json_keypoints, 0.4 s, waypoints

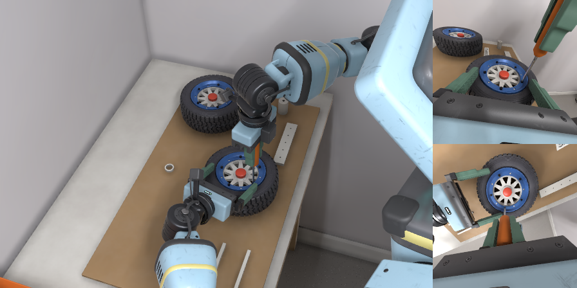R 494 -15 180, 0 1 -100, 10 -100 -1, 22. L 537 15 98, 10 -96 -27, -99 -10 0, 110. Base. Camera 43 627 1078, 45 -51 -74, -78 -63 -4
{"right": {"points": [494.6, -15.8, 300.1, 492.4, 6.0, 180.3, 496.4, -35.8, 179.9]}, "left": {"points": [525.3, 130.1, 129.9, 472.8, 8.4, 97.6, 601.7, 21.8, 97.5]}, "base": [0.0, 0.0, 0.000]}

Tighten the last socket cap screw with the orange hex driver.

{"right": {"points": [495.0, -16.5, 297.1, 507.0, -4.7, 177.1, 483.0, -26.8, 177.0]}, "left": {"points": [525.5, 129.7, 126.4, 472.7, 8.5, 93.1, 601.6, 21.8, 92.2]}, "base": [-0.1, -0.1, 0.000]}
